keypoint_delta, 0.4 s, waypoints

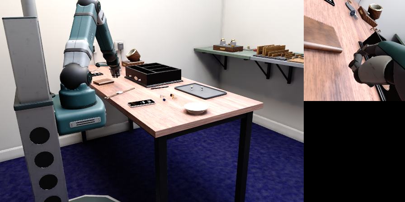R -234 384 1597, 2 98 17, 12 -17 98, 0, tips 33 78 94, 28 110 121, 5 40 64. Base. Camera 419, -1 31 95, 100 3 0

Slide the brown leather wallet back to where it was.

R399483513497501457490508458t500500500i500500500m500499500 B500500500
